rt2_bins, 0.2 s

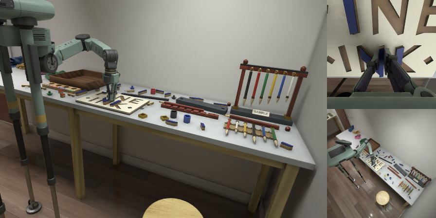R 465 -257 846, 1 0 -100, 17 -99 0, 12. Base. Camera -377 -1112 1243, 81 46 -36, 52 -85 8

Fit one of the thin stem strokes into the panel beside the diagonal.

0 128 128 125 128 128 128 254 128 128 128
